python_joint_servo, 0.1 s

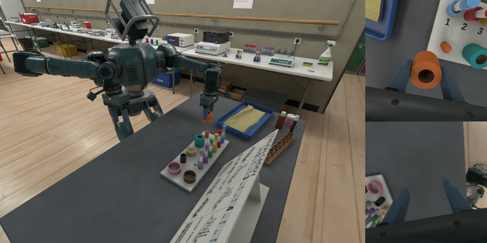R joints 127 57 -117 117 -79 80 -54, 427 -243 913, 18 0 -98, -92 -35 -17, 60. L joints 81 32 -71 85 81 -103 71, 519 165 851, -1 0 -100, 35 -93 0, 48. Torso joints 254. Base. Camera 1098 -404 1333, -68 49 -55, 57 82 1
right.servo_j([2.220, 0.989, -2.043, 2.044, -1.374, 1.394, -0.951])
right.gripper.move(0.060)
left.servo_j([1.416, 0.564, -1.241, 1.488, 1.422, -1.805, 1.248])
left.gripper.move(0.048)
torso.move(0.254)
base.move(0.000, 0.000, 0.000)

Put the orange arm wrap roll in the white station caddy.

right.servo_j([2.217, 0.990, -2.044, 2.045, -1.376, 1.391, -0.950])
left.servo_j([1.434, 0.507, -1.270, 1.401, 1.414, -1.773, 1.216])
left.gripper.move(0.044)
torso.move(0.255)
